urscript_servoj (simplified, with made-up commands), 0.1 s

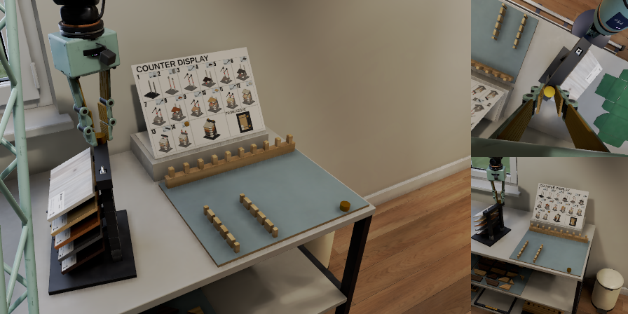R joints 25 19 105 0 56 139, 641 -282 304, 0 0 -100, -28 96 0, 28. Torso joints 43. Base. Camera -311 -94 809, 73 -44 -53, -50 -86 2
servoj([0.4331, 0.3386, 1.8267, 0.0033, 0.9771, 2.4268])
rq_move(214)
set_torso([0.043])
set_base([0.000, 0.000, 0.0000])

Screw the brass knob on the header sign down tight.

servoj([0.4332, 0.3385, 1.8270, 0.0034, 0.9767, 2.5490])
rq_move(232)
set_base([0.000, 0.000, 0.0001])
